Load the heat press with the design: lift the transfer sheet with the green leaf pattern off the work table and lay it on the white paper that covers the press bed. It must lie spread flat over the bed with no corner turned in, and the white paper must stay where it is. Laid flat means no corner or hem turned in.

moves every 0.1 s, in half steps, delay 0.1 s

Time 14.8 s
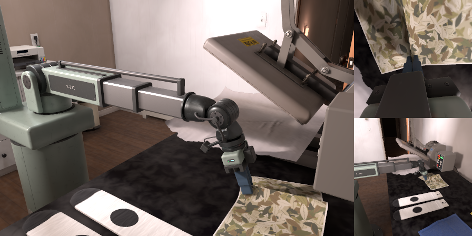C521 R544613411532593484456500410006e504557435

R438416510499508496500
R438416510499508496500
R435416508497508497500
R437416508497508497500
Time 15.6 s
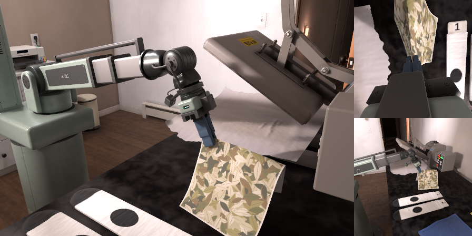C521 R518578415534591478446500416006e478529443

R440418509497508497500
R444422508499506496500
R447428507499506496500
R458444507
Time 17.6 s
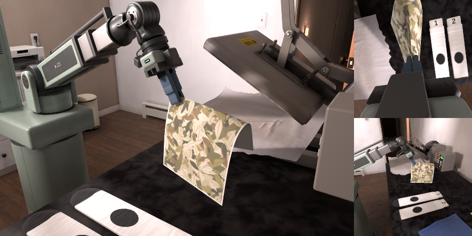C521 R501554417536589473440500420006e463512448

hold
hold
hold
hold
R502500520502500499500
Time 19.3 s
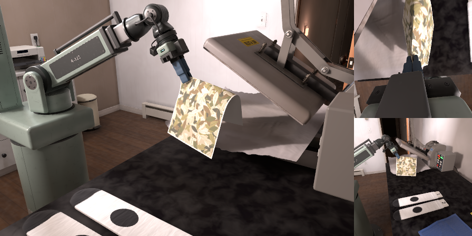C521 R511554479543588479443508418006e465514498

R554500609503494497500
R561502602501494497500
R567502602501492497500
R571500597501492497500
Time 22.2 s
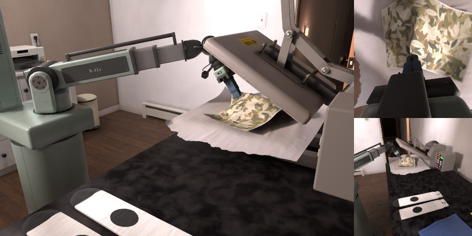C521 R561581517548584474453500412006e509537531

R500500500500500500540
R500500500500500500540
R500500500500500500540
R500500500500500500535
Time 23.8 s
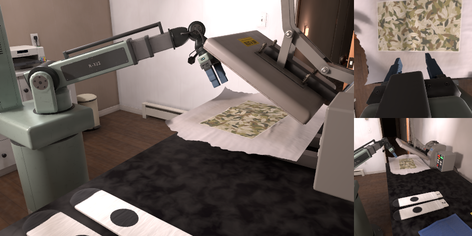C521 R540567525540588474444501417070e494523538

R438458524504510507500
R454468519502506506500
R473480513501504504500
hold
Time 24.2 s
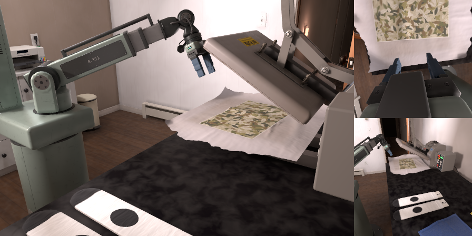C521 R530560529535590474440500420070e487517542

R497500499500500500503
R501502497500500500500
R500500500
hold
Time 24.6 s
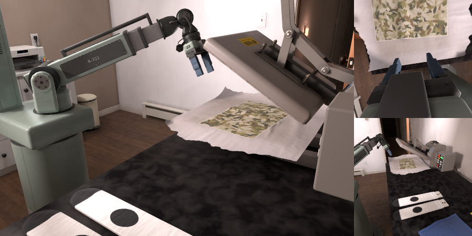C521 R530560529535590474440500420070e487517542

hold
hold
hold
hold
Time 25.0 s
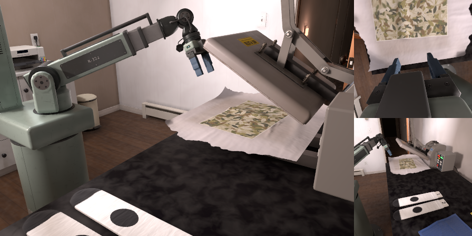C521 R530560529535590474440500420073e487517542

hold
hold
hold
hold
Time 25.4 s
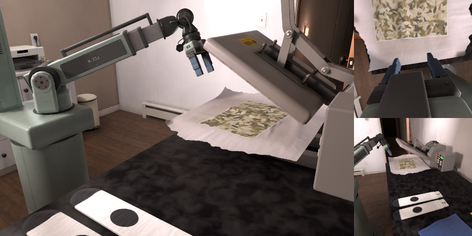C521 R530560529535590474440500420073e487517542

done
